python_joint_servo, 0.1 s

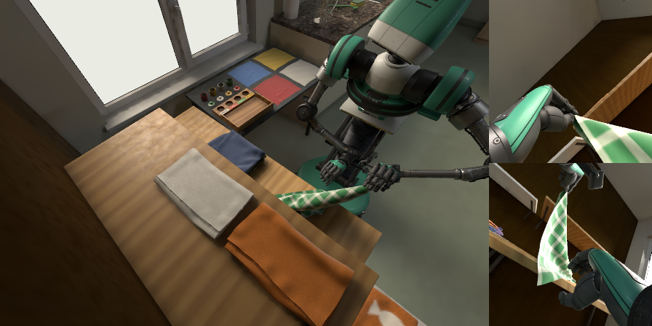R joints 34 15 -96 90 -74 -97 106, 416 32 8, 89 -8 -45, 44 -5 89, 50, tips 15 14 124, 21 79 125, 4 79 126, -12 80 121, -27 81 109. L joints 59 68 -84 125 -81 -70 115, 526 172 284, 100 -6 1, 2 22 -98, 0, tips 13 -49 122, 22 -52 126, 2 -50 128, -12 -47 122, -28 -49 109. Torso joints 223. Base. Camera 1048 151 949, -39 -43 -81, -68 73 -6
right.servo_j([0.595, 0.268, -1.667, 1.578, -1.291, -1.689, 1.845])
right.gripper.move(0.050)
right.move_thumb(0.015, 0.014, 0.124)
right.move_index(0.021, 0.079, 0.125)
right.move_middle(0.004, 0.079, 0.126)
right.move_ring(-0.012, 0.080, 0.121)
right.move_little(-0.027, 0.081, 0.109)
left.servo_j([1.023, 1.180, -1.472, 2.175, -1.419, -1.215, 2.006])
left.gripper.move(0.000)
left.move_thumb(0.013, -0.049, 0.122)
left.move_index(0.022, -0.052, 0.126)
left.move_middle(0.002, -0.050, 0.128)
left.move_ring(-0.012, -0.047, 0.122)
left.move_little(-0.028, -0.049, 0.109)
torso.move(0.223)
base.move(0.000, 0.000, 0.000)

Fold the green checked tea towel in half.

right.move_little(-0.027, 0.082, 0.109)
left.servo_j([1.028, 1.180, -1.469, 2.165, -1.421, -1.203, 2.024])
left.move_thumb(0.017, -0.060, 0.118)
left.move_index(0.020, -0.039, 0.121)
left.move_middle(0.005, -0.041, 0.122)
left.move_little(-0.028, -0.050, 0.109)
